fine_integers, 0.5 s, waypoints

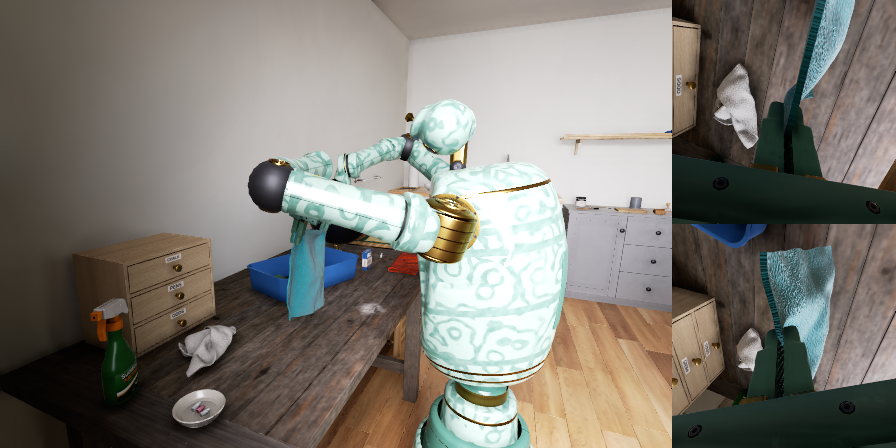R 497 -101 301, 36 11 -93, -87 -30 -38, 3. L 495 74 300, 33 -8 -94, -94 -1 -33, 3. Base. Camera -23 922 539, 42 -89 -19, -91 -42 0
49720,-10052,30103,-22873,16351,-3329,285,49466,7444,30039,-20635,20765,-4379,321,0,0,0

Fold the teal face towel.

51973,-10146,29952,-22875,16376,-3348,352,51718,7548,29888,-20619,20778,-4396,405,52,4,-1
